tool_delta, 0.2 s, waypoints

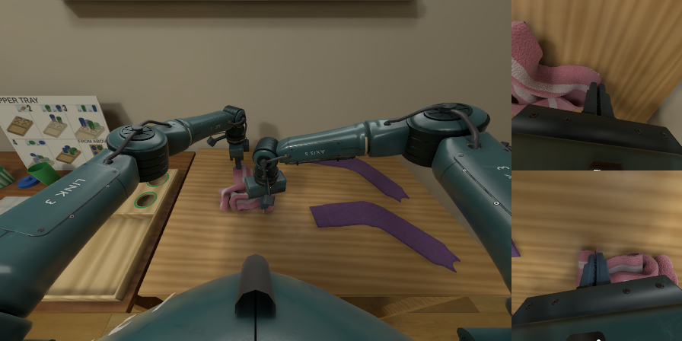R 27 458 329, 0 100 0, -96 0 -27, 3. L -69 452 514, 0 100 3, -7 -3 100, 3. Base. Head 0 43. Camera 596, 0 68 73, 100 0 0

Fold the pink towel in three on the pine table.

R497493460500500489497 L505493460500500501497 E500500
